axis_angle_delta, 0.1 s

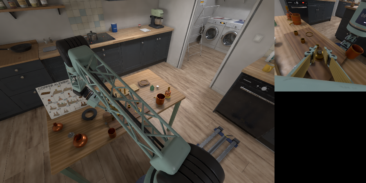R 686 -14 75, -60 -56 -57, -68 73 0, 30. Base. Camera 50 165 898, 61 -40 -68, -54 -84 0

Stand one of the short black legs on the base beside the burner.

position: 0.1 -0.1 2.3; rotation: 0.82 -0.58 0.06 0.2; gripper: 2.9
base: 0.0 0.0 0.0
